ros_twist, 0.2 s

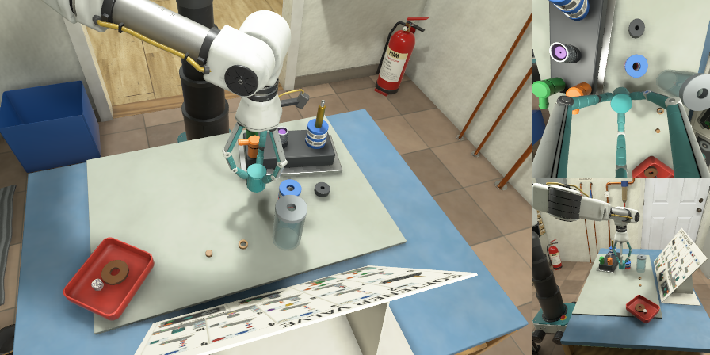R 556 15 889, 0 0 -100, 87 -49 1, 35, tips 0 -24 199, 21 12 199, -20 12 199. Base. Camera 1054 -147 1484, -61 23 -76, 30 95 5

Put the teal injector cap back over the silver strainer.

twist: {linear: {x: -0.032, y: 0.034, z: 0.083}, angular: {x: 0.00, y: -0.01, z: 0.98}}
gripper: {position: 0.020}
thumb: {thumb_x: 0.000, thumb_y: 0.000, thumb_z: 0.000}
index: {index_x: 0.000, index_y: 0.000, index_z: 0.000}
middle: {middle_x: 0.000, middle_y: 0.000, middle_z: 0.000}
cmd_vel: {linear: {x: 0.000, y: 0.000}, angular: {z: 0.00}}
